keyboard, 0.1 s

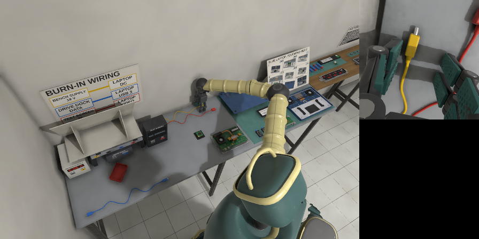R 190 1308 1145, 4 100 3, 45 0 -89, 56. Base. Camera 1325, 2 79 62, 100 -3 0

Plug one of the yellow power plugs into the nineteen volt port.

> x40
